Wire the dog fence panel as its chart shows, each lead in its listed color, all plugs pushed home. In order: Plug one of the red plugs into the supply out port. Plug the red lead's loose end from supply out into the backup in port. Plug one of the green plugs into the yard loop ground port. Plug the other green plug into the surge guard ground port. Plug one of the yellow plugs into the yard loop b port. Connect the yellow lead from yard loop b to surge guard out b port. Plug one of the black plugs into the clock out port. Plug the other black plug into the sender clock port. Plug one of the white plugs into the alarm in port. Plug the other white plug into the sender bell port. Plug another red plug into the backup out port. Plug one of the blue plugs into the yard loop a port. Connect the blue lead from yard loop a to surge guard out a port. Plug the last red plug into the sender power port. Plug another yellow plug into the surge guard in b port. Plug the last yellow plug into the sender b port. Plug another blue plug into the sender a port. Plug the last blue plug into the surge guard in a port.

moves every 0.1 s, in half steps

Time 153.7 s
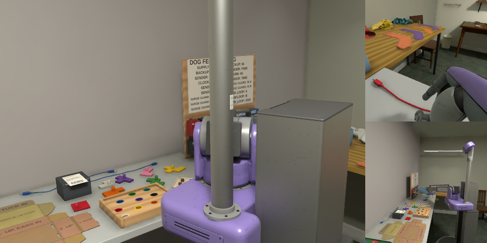C513 R624641666539583541569503428008t515529622i515567623m506536587r492532578l481533571e576595639

R519510495
hold
hold
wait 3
R496496500
hold
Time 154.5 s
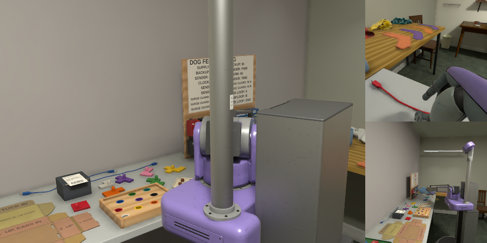C513 R626641665539583541569503428008t515529622i515567623m506536587r492532578l481533571e578596639

hold
hold
B499497500
B497488500
B495475500
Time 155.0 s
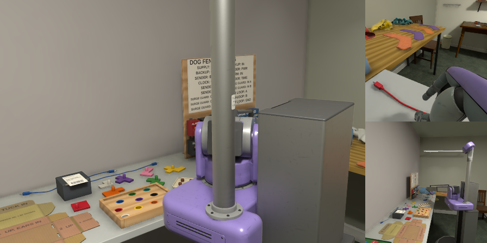C513 R628641667539582541569503428008t515529622i515567623m506536587r492532578l481533571e579596640

B492463500
B490455501
B489451501
B489450500
B490455500
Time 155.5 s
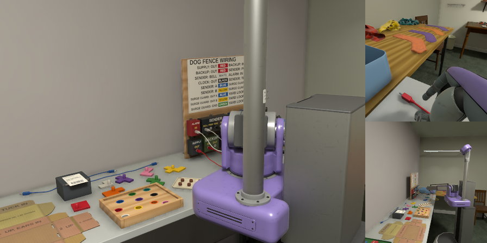C513 R649641684539583541569503428008t515529622i515567623m506536587r492532578l481533571e599596656

R499498497500502500500 B491464500
R498496496 B494476500
hold
hold
hold
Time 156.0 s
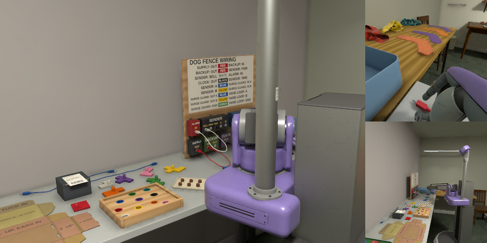C513 R655641689539583540569503427008t515529622i515567623m506536587r492532578l481533571e607596663

hold
hold
hold
hold
R512510491
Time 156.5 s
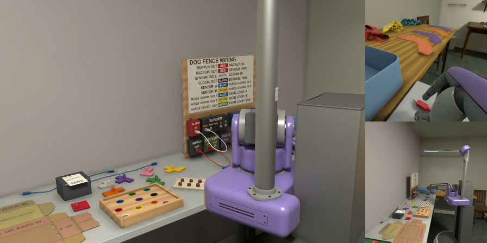C513 R656641689539583540569503427008t515529622i515567623m506536587r492532578l481533571e608596663

R524524484
R525536482
R520540486
R510538492
R503528495
